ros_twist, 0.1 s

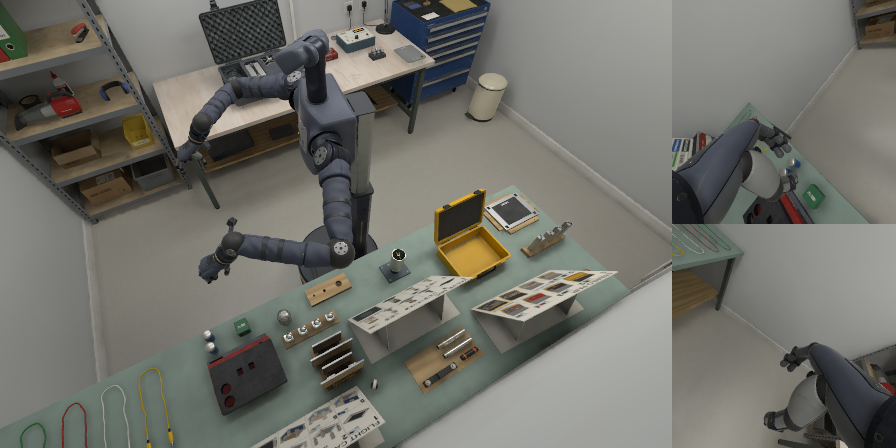R 584 -135 1122, 1 -2 -100, 99 14 0, 71, tips 15 4 125, 24 89 126, 7 90 126, -10 40 66, -21 39 59. L 542 401 1123, 0 0 -100, -98 19 0, 30, tips 15 -24 124, 23 -69 125, 6 -69 125, -10 -40 66, -21 -39 60. Base. Camera 294 1021 2153, -15 -55 -82, -95 31 -3

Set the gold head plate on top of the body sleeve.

right_twist: {linear: {x: 0.000, y: 0.000, z: 0.000}, angular: {x: 0.00, y: 0.00, z: 0.00}}
right_gripper: {position: 0.071}
right_thumb: {thumb_x: 0.000, thumb_y: 0.000, thumb_z: 0.000}
right_index: {index_x: 0.000, index_y: 0.000, index_z: 0.000}
right_middle: {middle_x: 0.000, middle_y: 0.000, middle_z: 0.000}
right_ring: {ring_x: 0.000, ring_y: 0.000, ring_z: 0.000}
right_little: {little_x: 0.000, little_y: 0.000, little_z: 0.000}
left_twist: {linear: {x: 0.000, y: 0.000, z: 0.000}, angular: {x: 0.00, y: 0.00, z: 0.00}}
left_gripper: {position: 0.030}
left_thumb: {thumb_x: 0.000, thumb_y: 0.000, thumb_z: 0.000}
left_index: {index_x: 0.000, index_y: 0.000, index_z: 0.000}
left_middle: {middle_x: 0.000, middle_y: 0.000, middle_z: 0.000}
left_ring: {ring_x: 0.000, ring_y: 0.000, ring_z: 0.000}
left_little: {little_x: 0.000, little_y: 0.000, little_z: 0.000}
cmd_vel: {linear: {x: -0.258, y: 0.000}, angular: {z: 0.00}}
